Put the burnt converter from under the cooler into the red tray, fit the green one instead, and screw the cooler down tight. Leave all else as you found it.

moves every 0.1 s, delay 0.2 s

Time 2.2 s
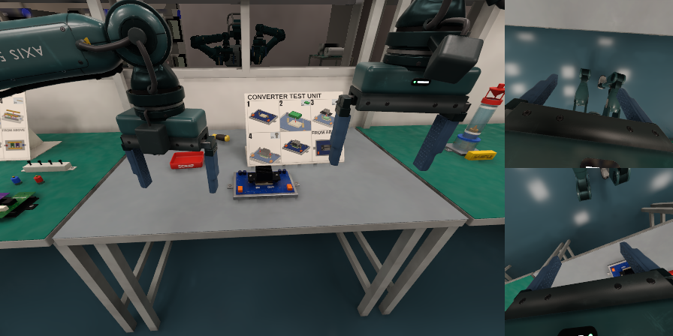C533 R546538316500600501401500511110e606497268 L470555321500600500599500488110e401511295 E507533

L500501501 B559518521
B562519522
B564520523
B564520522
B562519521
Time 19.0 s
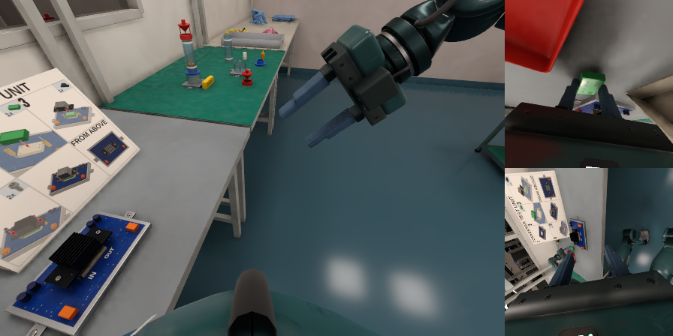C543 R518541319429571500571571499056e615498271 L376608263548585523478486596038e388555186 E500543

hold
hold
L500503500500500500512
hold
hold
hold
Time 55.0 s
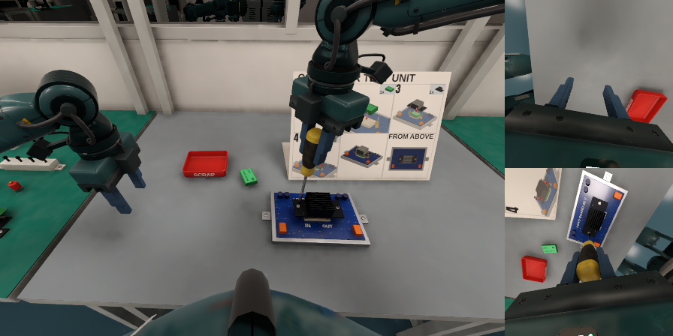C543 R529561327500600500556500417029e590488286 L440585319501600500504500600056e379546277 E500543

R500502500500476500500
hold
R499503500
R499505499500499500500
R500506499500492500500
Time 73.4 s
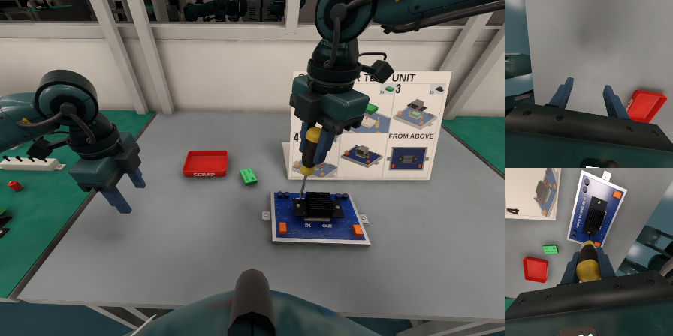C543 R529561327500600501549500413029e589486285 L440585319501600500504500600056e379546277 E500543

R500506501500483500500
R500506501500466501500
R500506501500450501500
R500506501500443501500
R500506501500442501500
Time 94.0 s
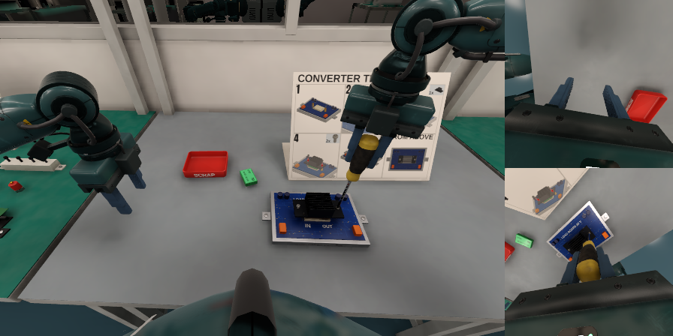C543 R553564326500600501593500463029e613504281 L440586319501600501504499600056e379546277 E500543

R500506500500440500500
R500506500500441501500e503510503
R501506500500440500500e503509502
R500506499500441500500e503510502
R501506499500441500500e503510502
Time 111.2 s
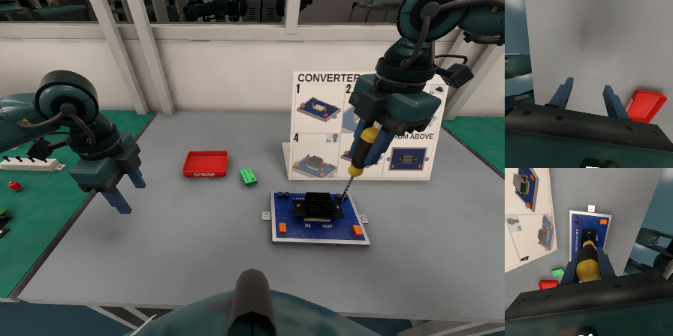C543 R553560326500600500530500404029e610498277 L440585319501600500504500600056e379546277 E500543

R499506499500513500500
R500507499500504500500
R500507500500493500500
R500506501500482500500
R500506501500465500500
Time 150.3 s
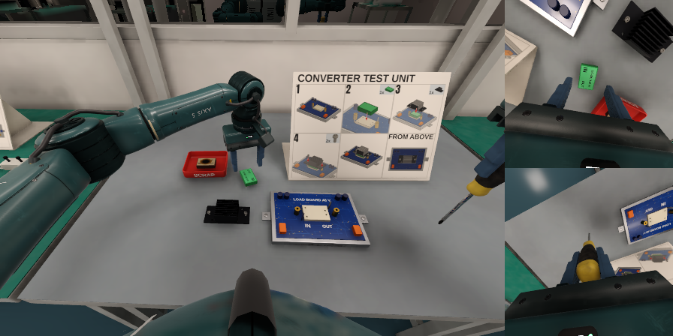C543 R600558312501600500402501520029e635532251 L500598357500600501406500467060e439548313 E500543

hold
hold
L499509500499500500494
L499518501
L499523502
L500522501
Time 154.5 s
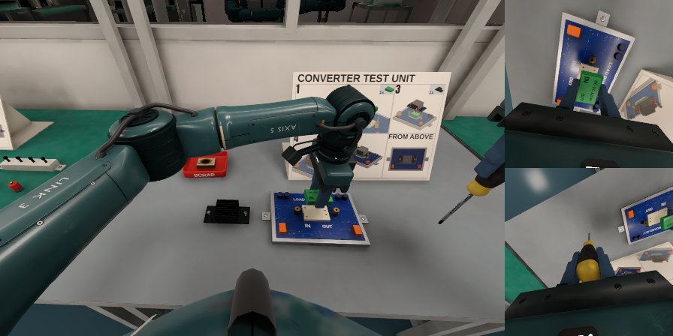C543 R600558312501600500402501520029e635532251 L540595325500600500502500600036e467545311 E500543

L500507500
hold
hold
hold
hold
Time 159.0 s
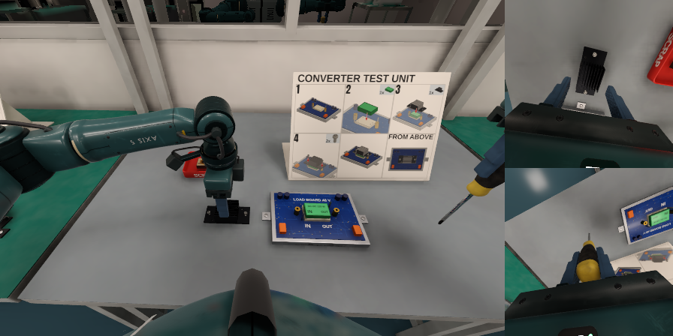C543 R600558312501600500402501520029e635532251 L486599327500600500503500600066e414549307 E500543

hold
hold
L500508501500500500497
L499516501500500500497
L499519500
L500518500
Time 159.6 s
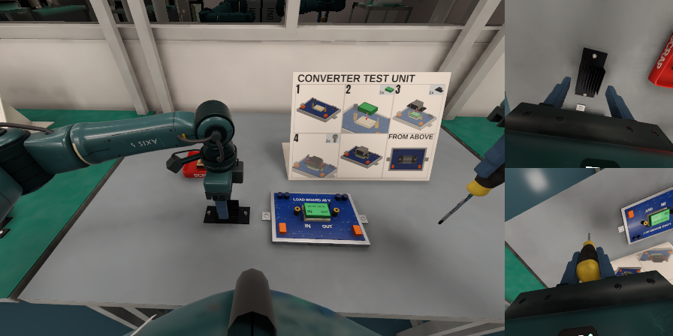C543 R600558312501600500402501520029e635532251 L486602327500600500503500600063e414550307 E500543

L500514500
L500511500
hold
L500502500
hold
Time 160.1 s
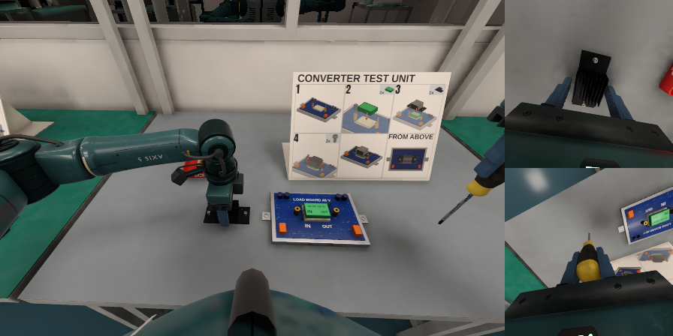C543 R600558312501600500402501520029e635532251 L486609327500600500503500600063e414553306 E500543

L500500500500500500460
L500500500500500500460
L500499500500500500460
L500500500500500500460
L500500500500500500490
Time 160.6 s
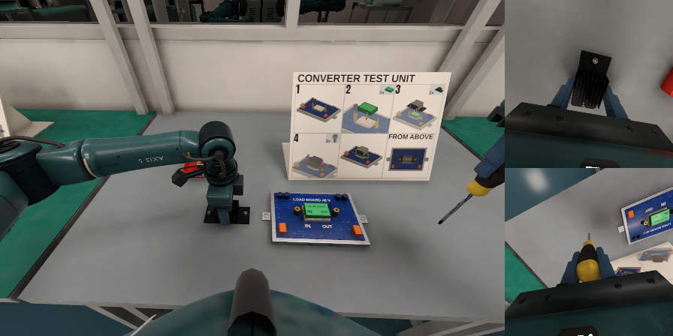C543 R600558312501600500402501520029e635532251 L486610327500600500503500600050e414554306 E500543

L500500500500500500490
L500500500500500500490
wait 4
L500494500
L500488500
L500480500
L500475500
L502470499
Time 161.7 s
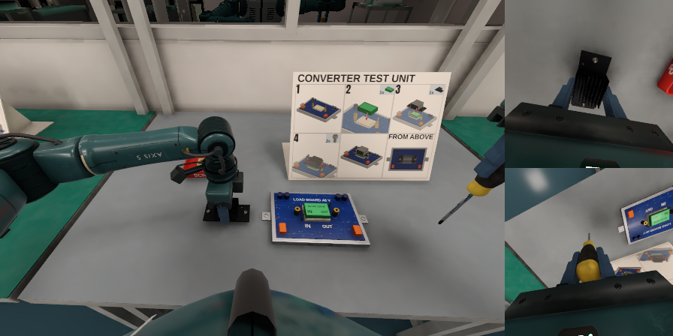C543 R600558312501600500402501520029e635532251 L486606327500600500503500600049e414553306 E500543

L506468499
L520472499
L535480499
L546490498
L551497498
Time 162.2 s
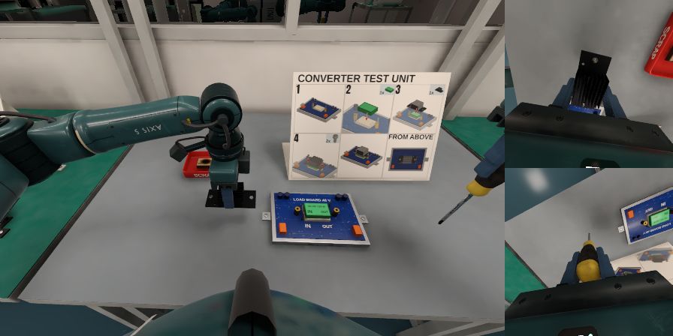C543 R600558312501600500402501520029e635532251 L492592327500600500503500600049e417546309 E500543

L552500498
L552500498
L550499498
L547499498
L542500498
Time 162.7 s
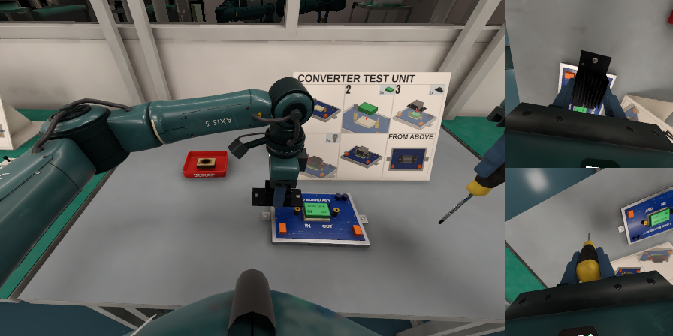C543 R600558312501600500402501520029e635532251 L521590325500600500503500600049e448543314 E500543

L536501499
L530502499
L523504499
L514507500
L505509500
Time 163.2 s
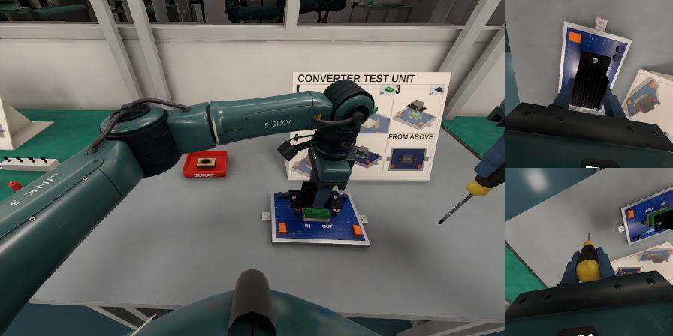C543 R600558312501600500402501520029e635532251 L539591324500600500503500600049e464542311 E500543

L501506500
L500502500
hold
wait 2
L499504500
L499508500500500499500
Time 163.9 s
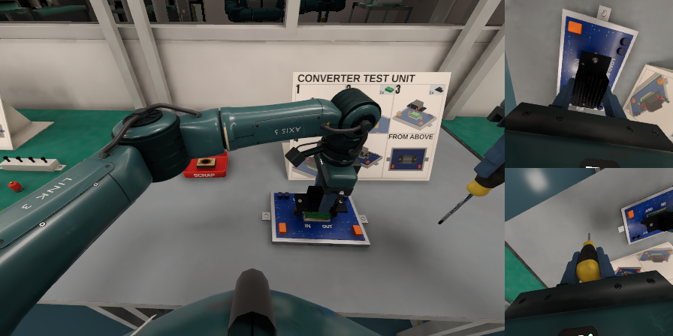C543 R600558312501600500402501520029e635532251 L541594324500600500503500600049e467543310 E500543

L499508501
L500506501
L500505500
L500504499
L500503500
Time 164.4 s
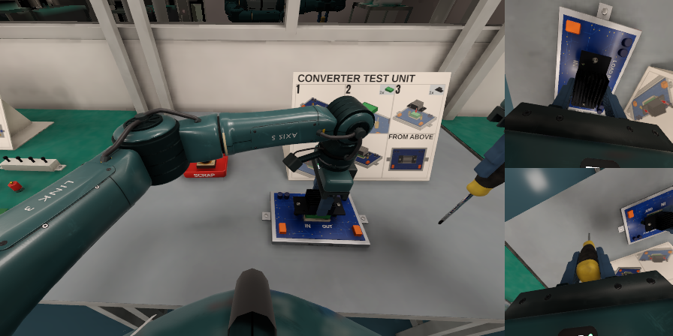C543 R600558312501600500402501520029e635532251 L541597325501600500503500600049e467545311 E500543

L500503500
L500502500
hold
hold
L500501500
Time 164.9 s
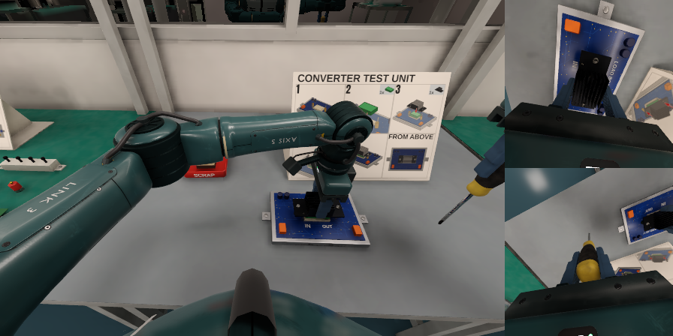C543 R600558312501600500402501520029e635532251 L541599325501600500503500600049e467546310 E500543

L500503500
L500503500
L500502500
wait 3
L500501500500500500514
hold
hold
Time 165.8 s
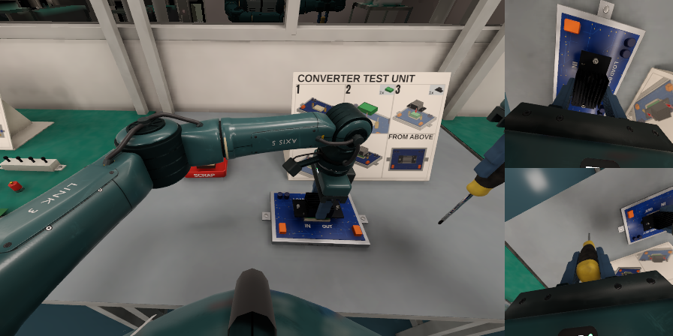C543 R600558312501600500402501520029e635532251 L541600325501600500503500600049e467547310 E500543

hold
hold
hold
L500489500
R499499500 L499478499500500499493
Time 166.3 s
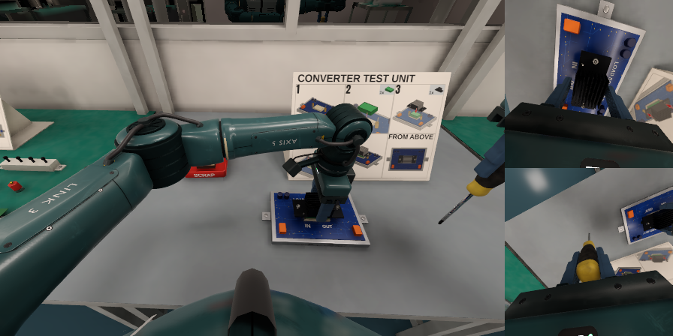C543 R600558312501600500402501520029e635532251 L541600325501600500503500600063e467547310 E500543

R492498502500499500500 L493469499
R482497505500497500500 L483468498
R472497508500496500500 L467477498
R466496510501495500500e491485523 L452491497
R461495512501495500500e489481525 L445498497499500501500
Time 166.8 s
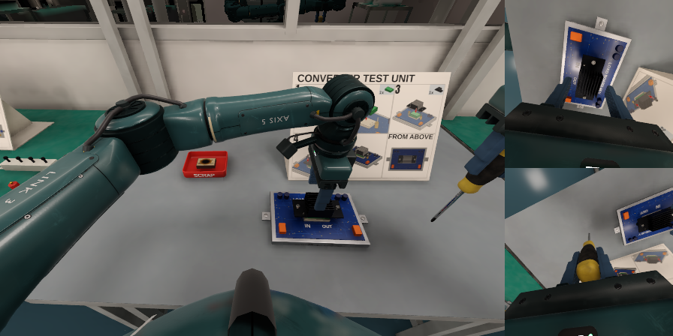C543 R595557313501600500401501517029e634530253 L536587324502600501503499600063e463541312 E500543

R460494512500495501500 L444500496
R459495512500494501500 L444500496
R459495512500494500500 L445500497
R459495511500495500500 L444500497
R461495511500495501500 L444500496
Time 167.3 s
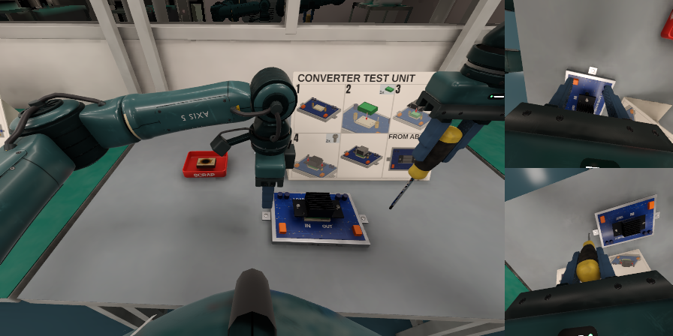C543 R574555319501600500400501507029e628521268 L507586322501600500503500600056e435541313 E500543

R465496511500495501500 L444500496
R469498509500495500500e481488520 L445500497
R478505506501496500500 L445500497
R487511504501497500500 L444500496
R495514502 L445499496500501501500
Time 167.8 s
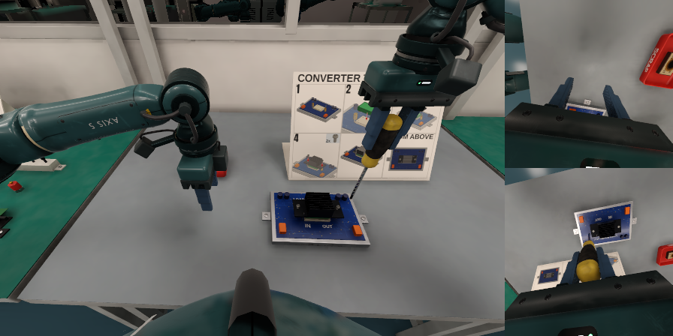C543 R555553324501600500400501497029e617515282 L477585321501600500503500600056e407543304 E500543

R498511500 L446499497
R500506499 L452500497
L459500497
L469499498
L477499499
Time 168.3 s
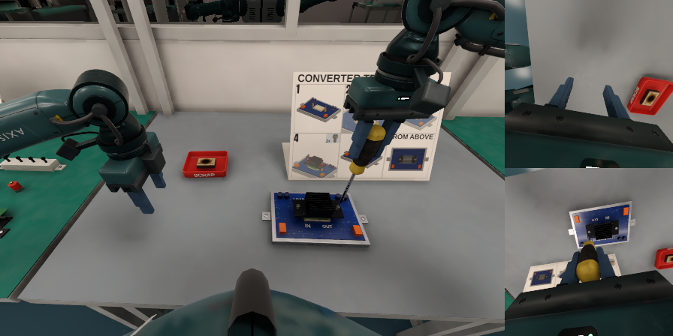C543 R552558325501600500400501496029e615516285 L449585319501600500504500600056e385543286 E500543

L488500499
L496500500
hold
R500500500
L500500500
hold
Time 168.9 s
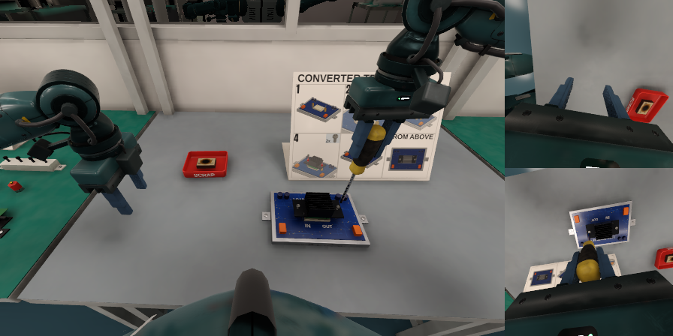C543 R552558325501600500400501496029e615516285 L441585318500600500504500600056e379542278 E500543

hold
R500505500500495500500
R499510501500490500500
R499511501
R500509500
R500506500500507500500
R500505500500517500500
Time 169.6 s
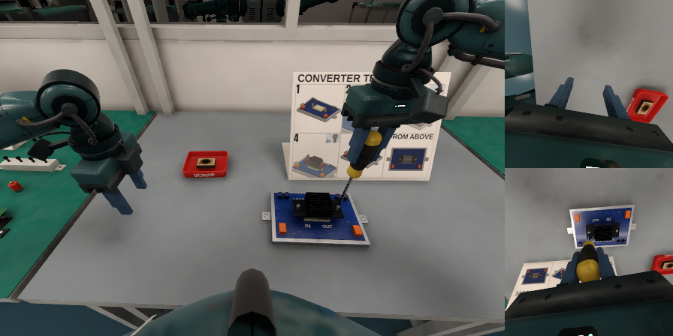C543 R552562325501600500401501487029e615518285 L441585318500600500504500600056e379542278 E500543

R499505500500534500500e500496498
R499505500500550500500e500494497
R499505500500558501500e499495498
R500505500500559501500e499495498
R499505501500559501500e500495498
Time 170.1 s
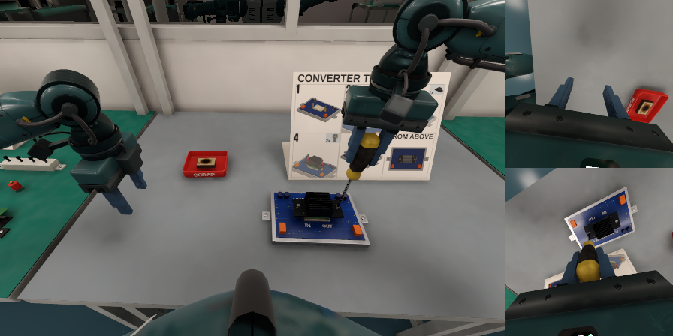C543 R552562326501600501406501533029e615516285 L441585318500600500504500600056e379542278 E500543

R499505501500559500500e500495498
R499505501500558500500e499494498
R500505501500559501500e499494497
R500505501500559501500e499494497
R499505501500558501500e499494498
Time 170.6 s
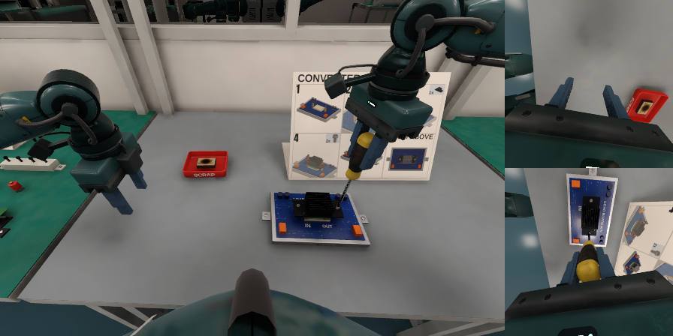C543 R552563326501600500485500599029e614512284 L441585318500600500504500600056e379542278 E500543

R499505501500559500500e499494498
R500506501500559501500e499494497
R500505501500559501500e499494497
R500506501500559501500e498493497
R500506501500559501500
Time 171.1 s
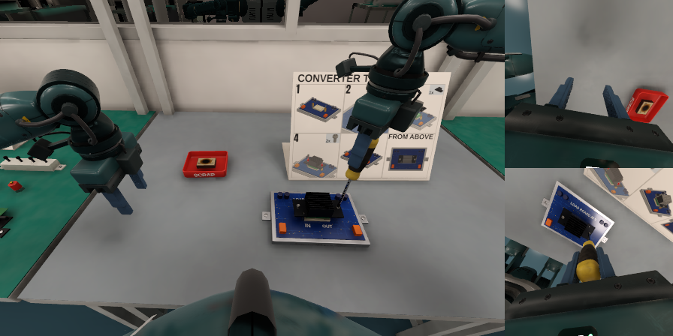C543 R552563326501600500580499560029e613508282 L441585318500600500504500600056e379542278 E500543

R500506501500559501500
R500506501500559501500
R500506501500559501500e497491496
R500506501501558500500e496489495
R500506500501559500500e497490495
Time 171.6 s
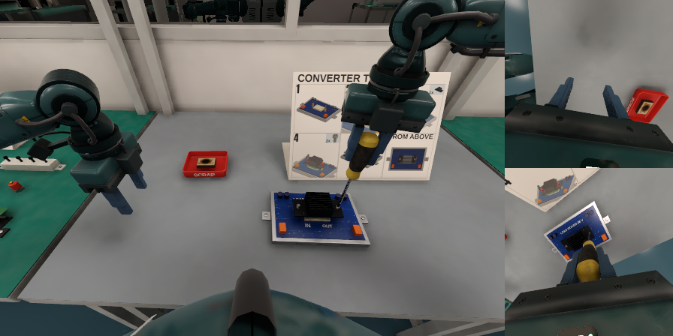C543 R552563327501600500586499448029e611502280 L441585318500600500504500600056e379542278 E500543

R501506500501559501500e497490495
R501504501501555501500
R500498501500535501500
R500491501500510500500
R499490501501479500500
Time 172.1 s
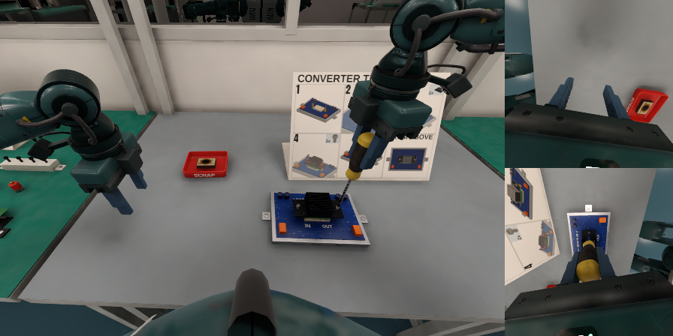C543 R553563326501600500508500400029e610497278 L441585319500600500504500600056e379543278 E500543

R499495500501454501500
R500500500500443500500
R500501501500441500500e503510505
R499500500500440500500
R499499500500441500500
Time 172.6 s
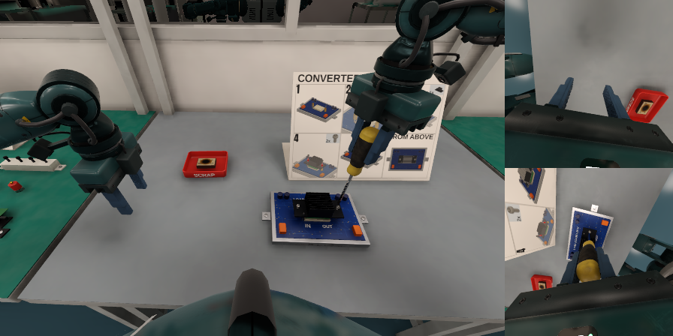C543 R552560327500600501550500414029e611500279 L441585318500600500504500600056e379542278 E500543

R499500500500441500500
R499500500500441500500e502508504
R499500499500440500500
R500500499500441500500
R500500499500441500500e503509503
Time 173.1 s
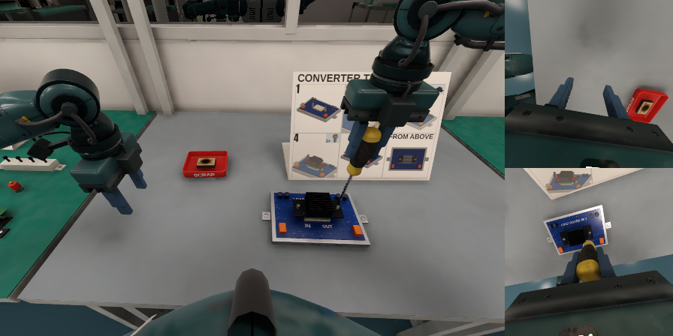C543 R552560327501600500599499517029e613506282 L441585318500600500504500600056e379542278 E500543

R500500499500441500500
R499500499500441500500
R500500499499440500500e502507502
R500500499499440500500
R500499499500441500500
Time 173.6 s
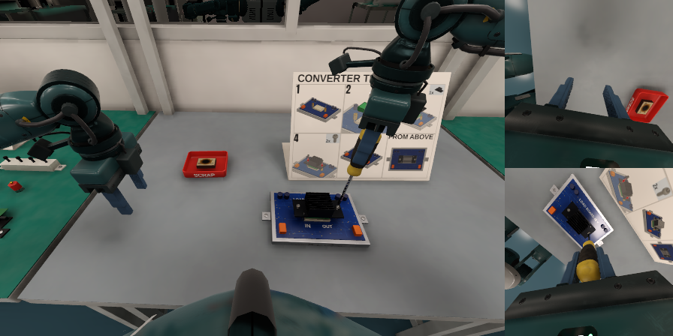C543 R552560326501600501529499596029e614511283 L441585318500600500504500600056e379543278 E500543

R501500499500441500500e502506501
R501500499500441500500
R501500499499440500500
R501500500499441500500
R501500501500440500500e501506502
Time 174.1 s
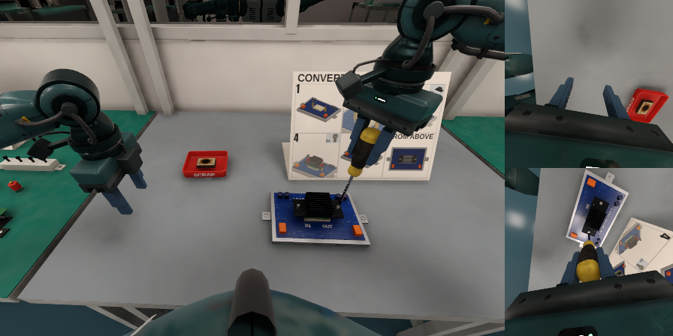C543 R552560325501600501436500577029e615514284 L441585318500600500504500600056e379542278 E500543

R501500500500445500500
R500500499500465500500
R500500500500487500500
R500499500500498500500
hold
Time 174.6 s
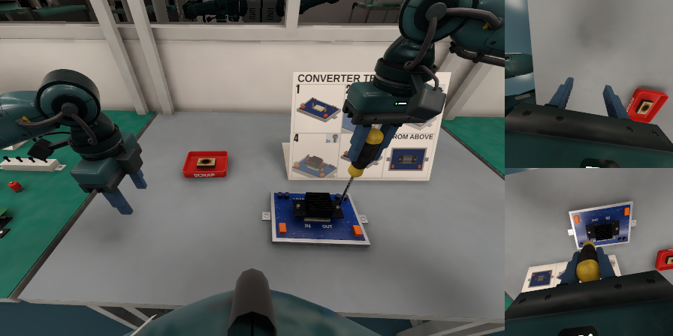C543 R552560325500600500400500492029e616518285 L441585318500600500504500600056e379542278 E500543

hold
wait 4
R499506500500499500500
R499511500500500500500
R500510500500507500500
R500506500500517500500
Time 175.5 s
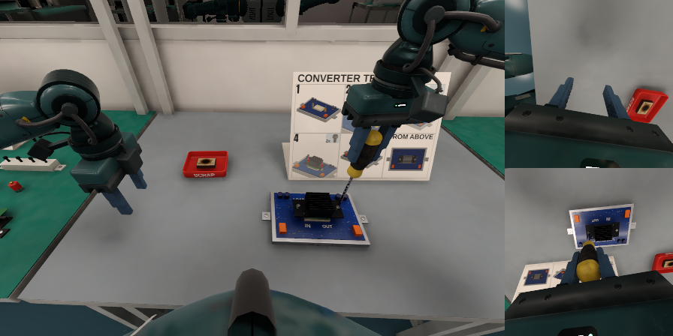C543 R552562325500600500401500490029e616519286 L441585318500600500504500600056e379542278 E500543

R499505500500534500500e500496498
R499505500500549500500e500494497
R499505500500557500500e500495498
R500505500500559501500e500495498
R500505501500559501500e500495498
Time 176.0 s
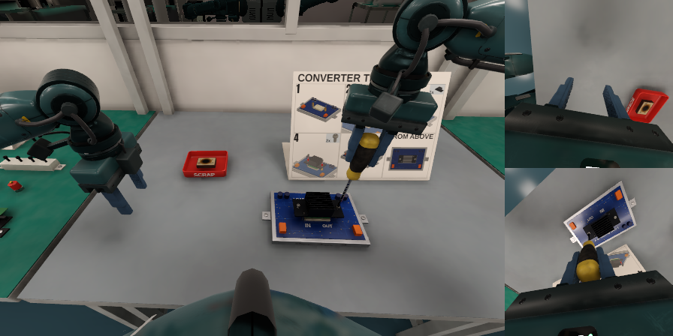C543 R552563326501600501416501555029e615516285 L441585318500600500504500600056e379542278 E500543

R499506501500559501500e499495498
R499506501500559500500e499495498
R499506501500558501500e499495498
R500506501500558501500e500496498
R500506501500559501500e499495498
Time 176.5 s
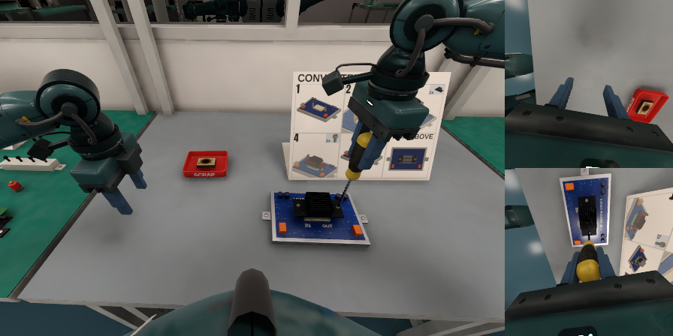C543 R552563326501600500509500600029e614512284 L441585318500600500504500600056e379542278 E500543

R500506501500559501500e499494497
R500506501500559501500
R500506501500559501500
R500506501500559501500
R500506501500559501500e498492497
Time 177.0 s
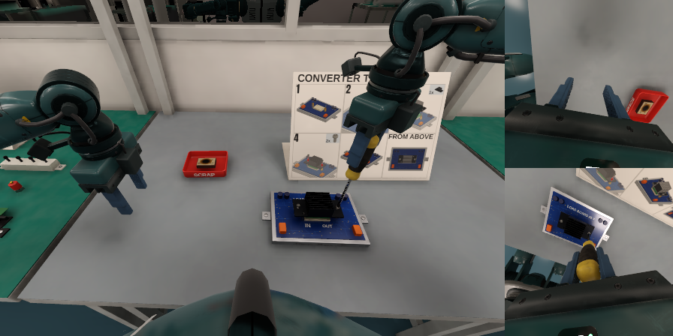C543 R552563326501600500592499540029e614509283 L441585318500600500504500600056e379542278 E500543

R500506501500559501500e498490496
R500506501500558501500e498492496
R500506501500558500500
R500506501501559500500
R501506500501559501500
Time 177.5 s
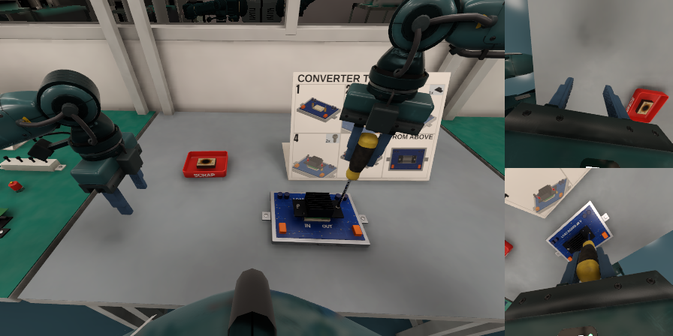C543 R552563327501600500584499446029e612504281 L441585318500600500504500600056e379542278 E500543

R501506501501558501500e498491495
R500504501501554501500e496489495
R500498501500535500500
R500491501501509500500
R500490501501479501500
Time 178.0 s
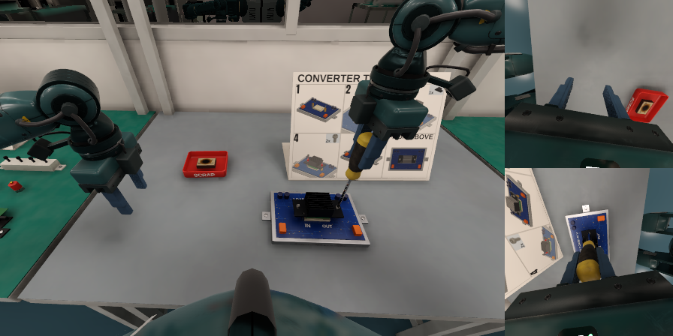C543 R553563326501600500499500400029e610499279 L441585318500600500504500600056e379542278 E500543

R499495500500454501500
R500500500500443500500
R499501501500441500500e503509504
R499500500500441500500
R499499500500441500500
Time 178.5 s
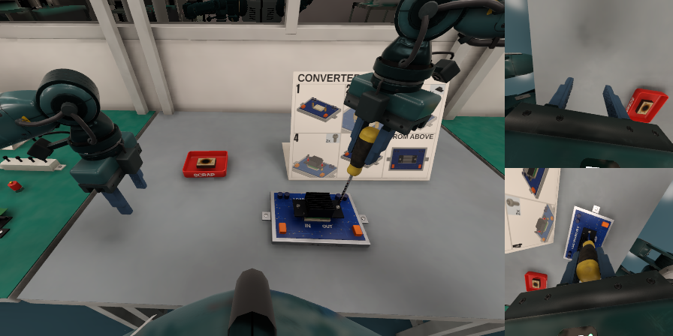C543 R552560327500600500566500425029e612503280 L441585318500600500504500600056e379542278 E500543

R500500500500441500500
R499500499500441500500e502508504
R499500499500441500500
R499500499500440501500
R500500499500441501500e502508502
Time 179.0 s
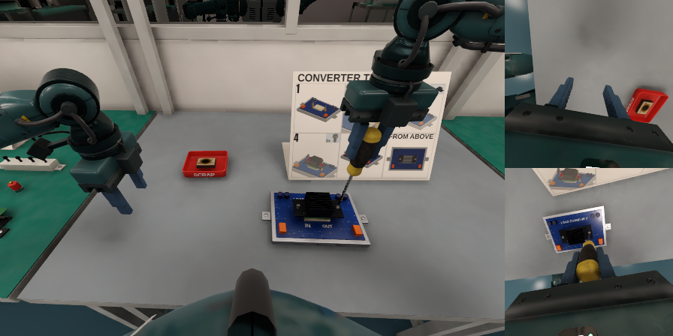C543 R552560326501600500599499514029e613507282 L441585318500600500504500600056e379542278 E500543

R500500499500441500500
R499500499500440500500
R500500499500440500500e501507503
R501500499500440500500
R501500499500441500500
